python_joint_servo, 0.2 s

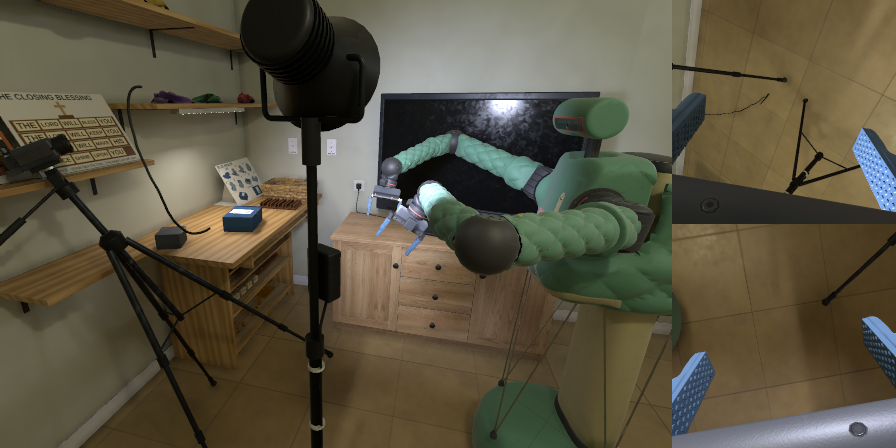R joints 115 57 -115 117 -76 60 -33, 715 -217 1001, 14 33 -93, 99 -6 13, 110. L joints 98 43 -94 131 62 -86 -1, 664 87 1001, 53 0 -85, -85 1 -53, 110. Torso joints 601. Base. Camera 679 1260 1458, 15 -94 -32, -99 -16 0
right.servo_j([2.010, 0.988, -2.006, 2.040, -1.318, 1.047, -0.576])
right.gripper.move(0.110)
left.servo_j([1.709, 0.754, -1.649, 2.290, 1.090, -1.503, -0.016])
left.gripper.move(0.110)
torso.move(0.601)
base.move(0.000, 0.000, 0.000)

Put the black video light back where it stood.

base.move(-0.040, 0.048, -0.024)
